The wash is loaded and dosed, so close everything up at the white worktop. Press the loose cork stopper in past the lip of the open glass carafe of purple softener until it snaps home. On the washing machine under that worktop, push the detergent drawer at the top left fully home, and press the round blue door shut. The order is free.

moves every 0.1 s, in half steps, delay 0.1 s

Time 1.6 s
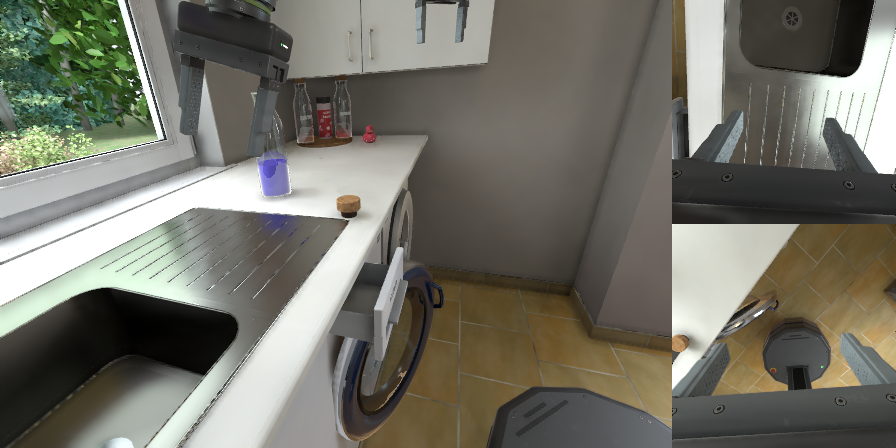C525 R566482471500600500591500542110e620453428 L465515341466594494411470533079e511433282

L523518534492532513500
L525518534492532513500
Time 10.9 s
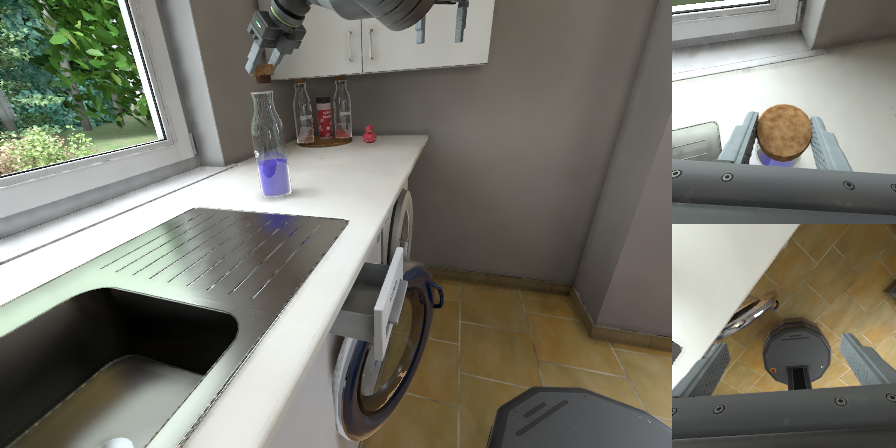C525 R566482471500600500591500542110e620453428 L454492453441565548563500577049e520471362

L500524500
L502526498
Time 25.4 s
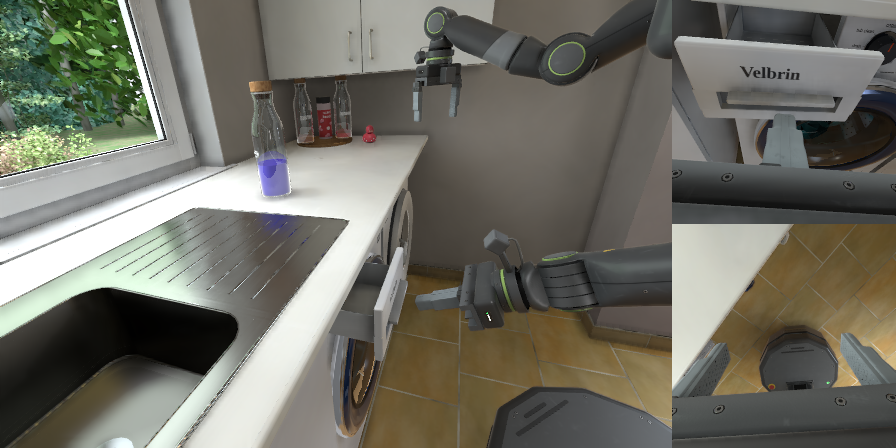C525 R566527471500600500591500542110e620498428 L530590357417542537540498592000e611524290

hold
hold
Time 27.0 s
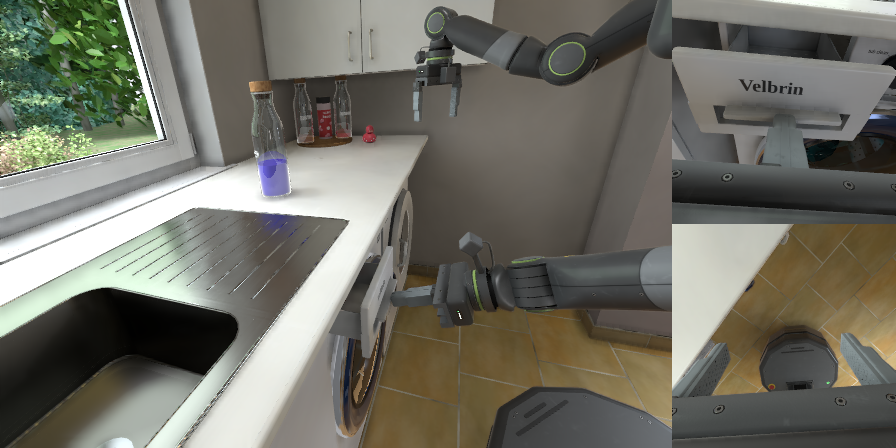C525 R566527471500600500591500542110e620498428 L518590361413534536537499593000e602529292

L428498526504498515500
L430498524506498515500
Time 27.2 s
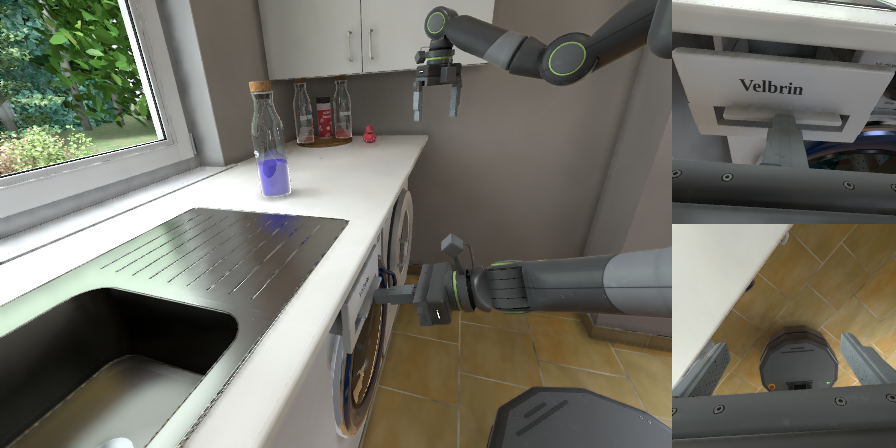C525 R566527471500600500591500542110e620498428 L510590364411529536537499593000e594532294

L434498523504498513500
L449498517503498508500
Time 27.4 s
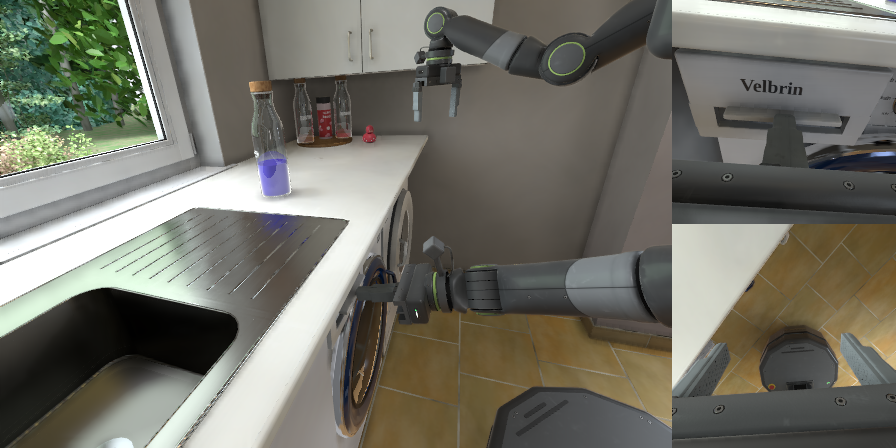C525 R566527471500600500591500542110e620498428 L502590367410523536536499593000e587534297

L464498511503498507500
L470498510503498507500
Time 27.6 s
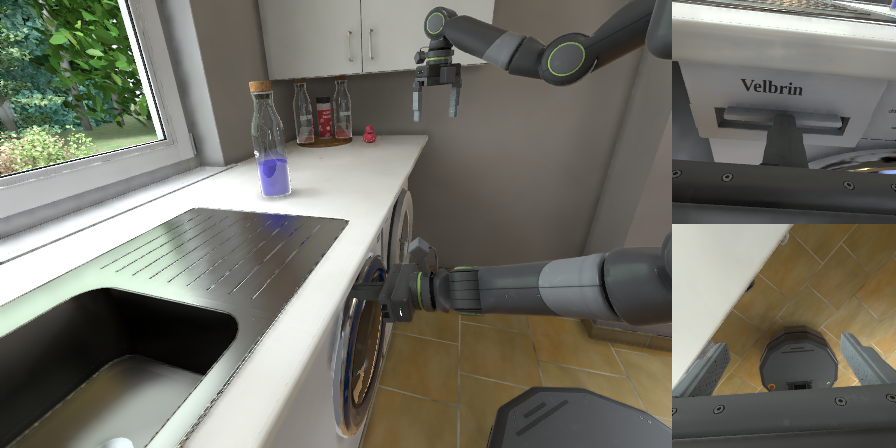C525 R566527471500600500591500542110e620498428 L497590369409520535536499593000e581536300

L473498508501498506500
L475498508501498506500
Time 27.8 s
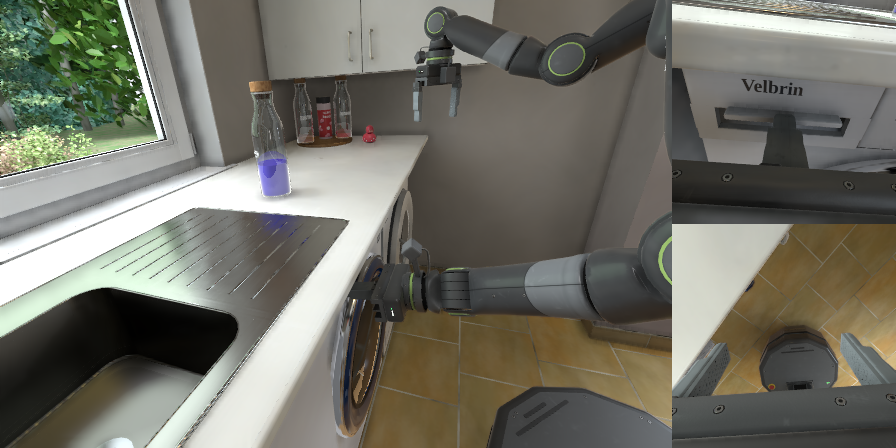C525 R566527471500600500591500542110e620498428 L494590370408518535535499594000e578537302

L475498508501498504500
L473498508
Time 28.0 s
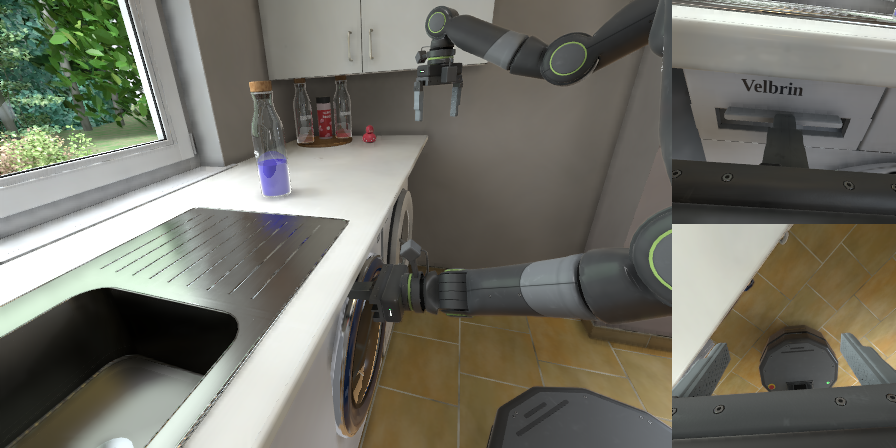C525 R567527470500600500591500542110e620498428 L494590370407516534534499594000e577537303

hold
hold
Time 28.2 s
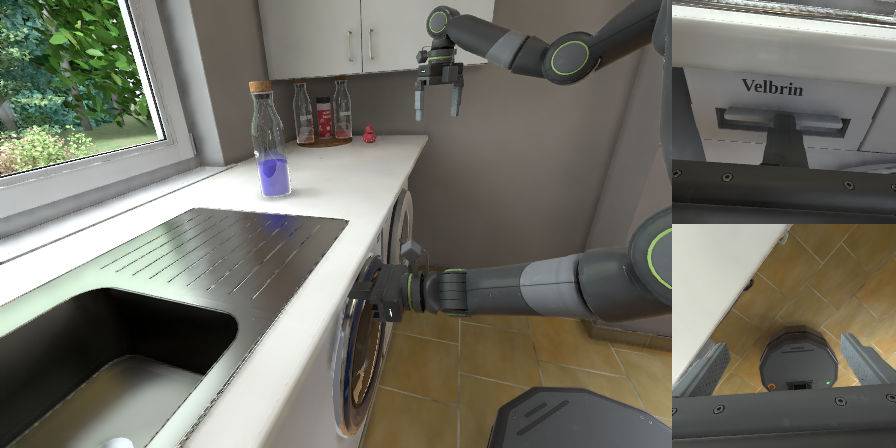C525 R567527470500600500591500542110e620498428 L494590370407516534534499594000e577537304

hold
L485498504
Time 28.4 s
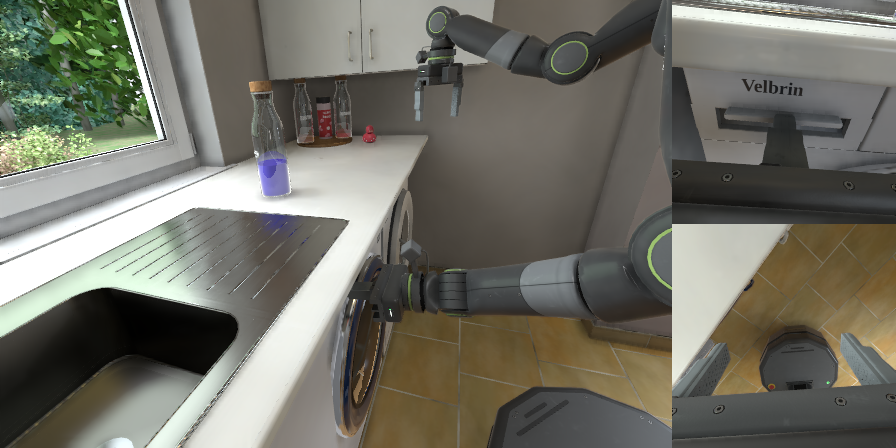C525 R567527471500600500591500542110e620497428 L494590370407516534534499594000e577537304

L500498500502500502540
R498498498 L532498490500500502540
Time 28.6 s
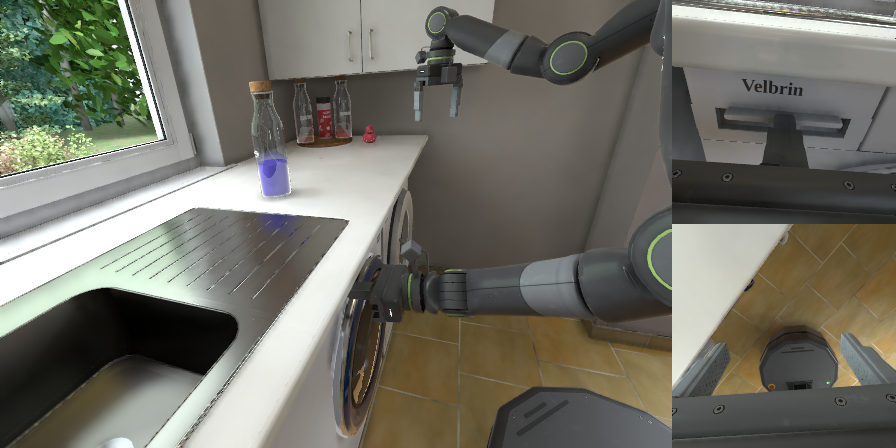C525 R566527471500600500591500542110e620497428 L494590370407516534534499594000e577537303

L566498477500500500540
L587498468500500500540
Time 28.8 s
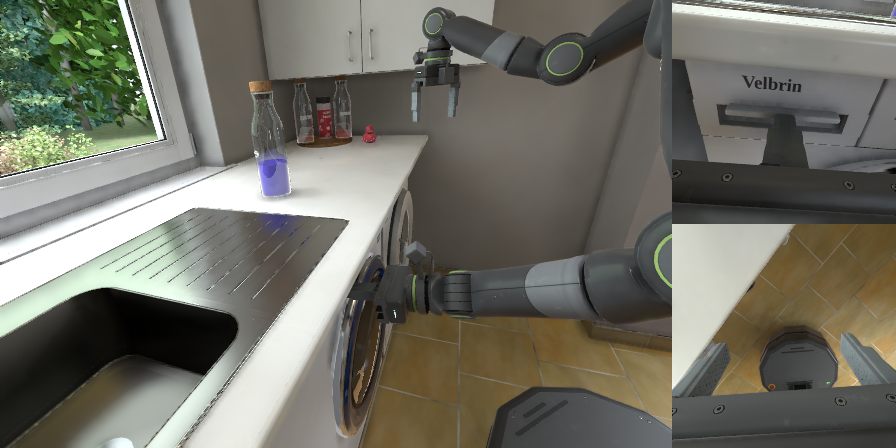C525 R565528471501600500591500542110e620497428 L497590369407515534534500594000e579537303

L587496470500500500540
L564498479500500500540
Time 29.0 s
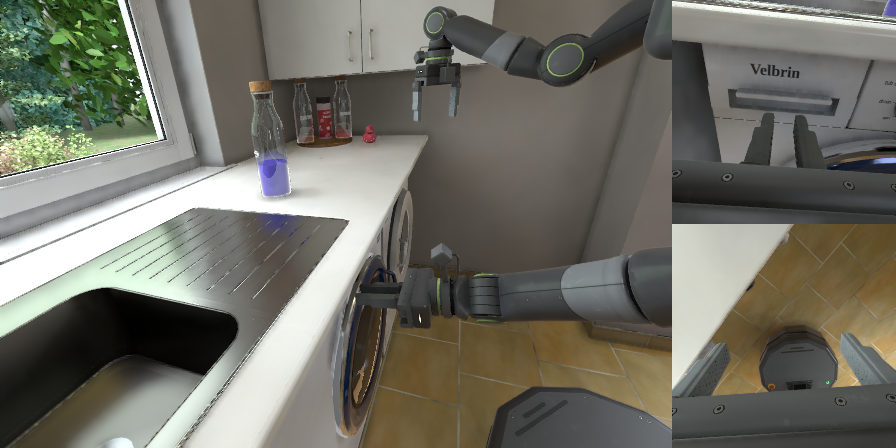C525 R566527471500600500591500542110e620498428 L507590365407515534534500594026e587536300

L536500487500500500540
L515500494500500500532
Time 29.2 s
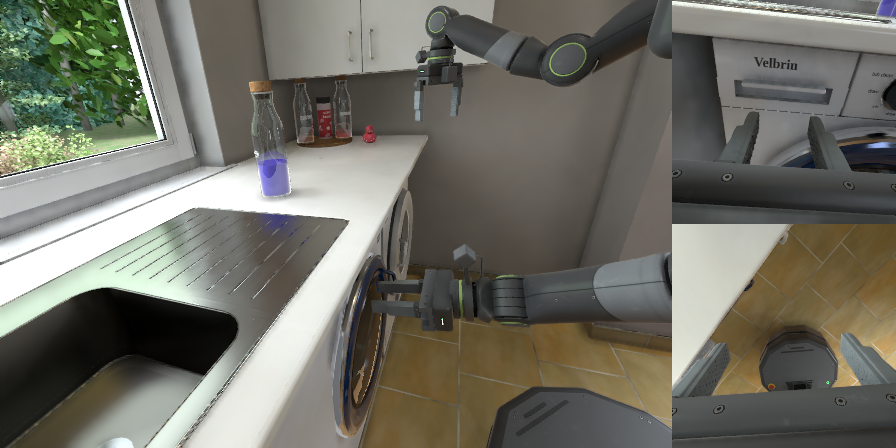C525 R567527470500600500591500542110e620498428 L513590363407516534534500594055e594534299

hold
hold
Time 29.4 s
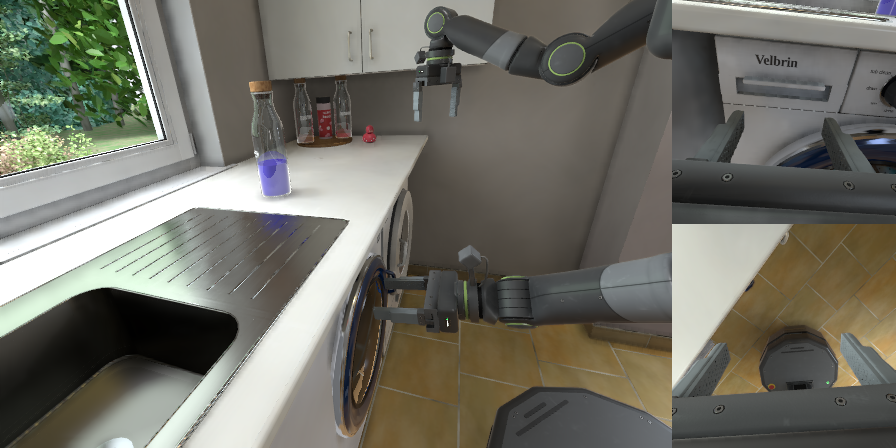C525 R566527471500600500591500542110e620498428 L514590363407516534534500594080e596534298

hold
hold
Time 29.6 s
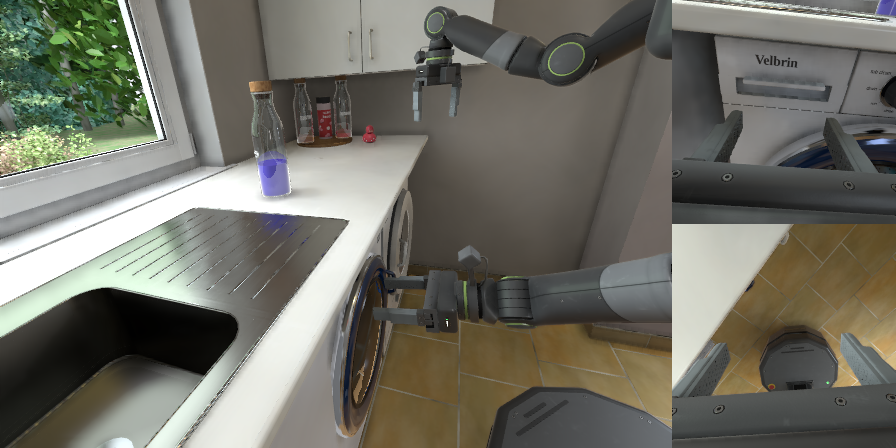C525 R566527471500600500591500542110e620498428 L514590363407516534534500594080e596534298

hold
hold
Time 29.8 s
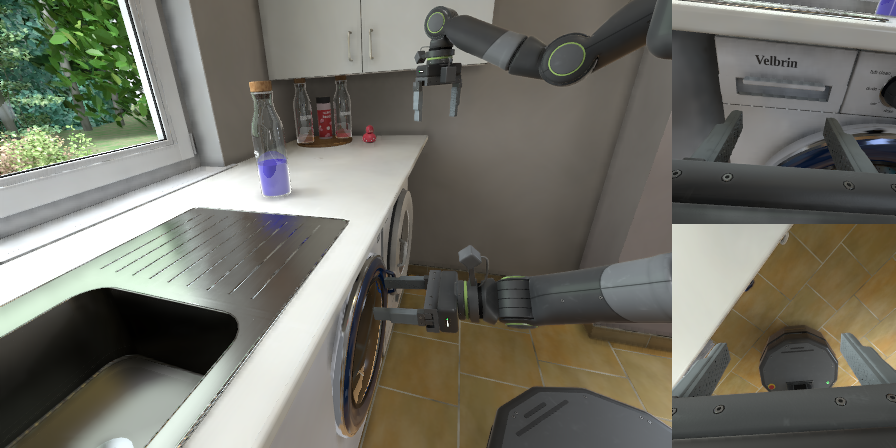C525 R566527471500600500591500542110e620498428 L514590363407516534534500594080e596534298

hold
hold
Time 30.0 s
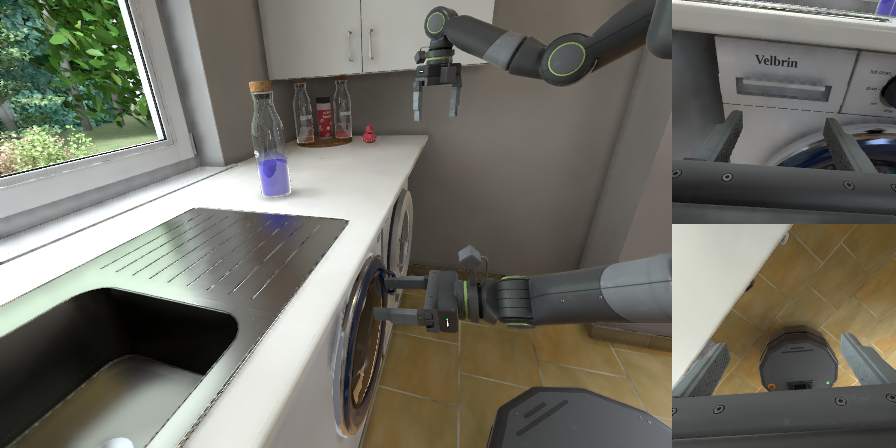C525 R566527471500600500591500542110e620498428 L514590363407516534534500594080e596534298

hold
hold
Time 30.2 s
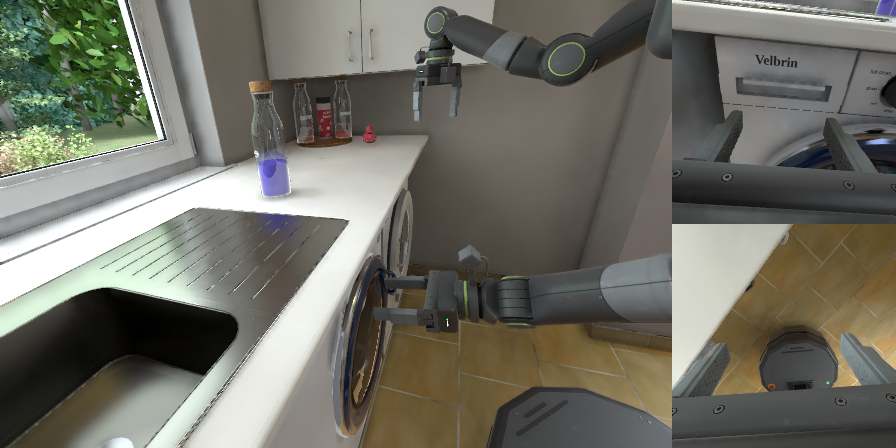C525 R566527471500600500591500542110e620498428 L514590363407516534534500594080e596534298

hold
hold
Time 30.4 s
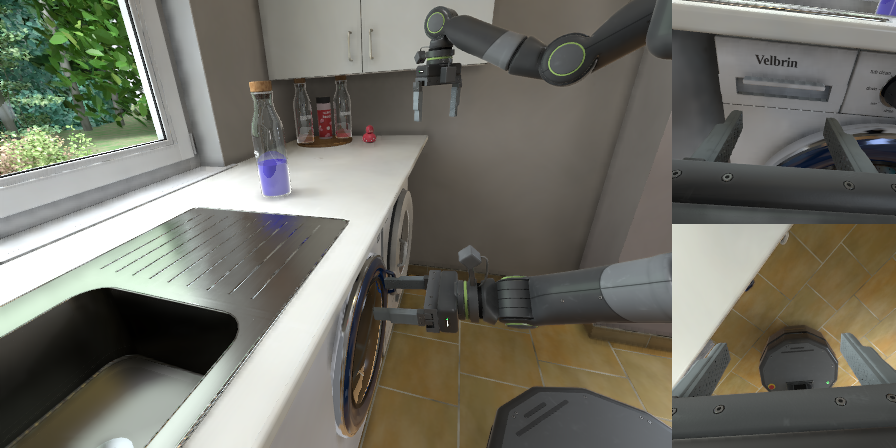C525 R566527471500600500591500542110e620498428 L514590363407516534534500594080e596534298

done
